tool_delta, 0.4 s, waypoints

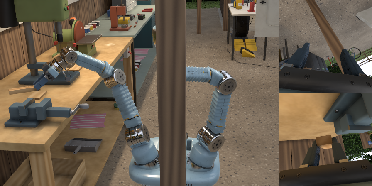R -544 600 1763, -74 60 -30, 37 -1 -93, 33. L 107 700 1521, 0 75 -66, 70 -47 -54, 79. Camera 1636, -2 35 94, 100 4 0

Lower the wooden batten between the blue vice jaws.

R500534499451498464467 L448410469478459538497
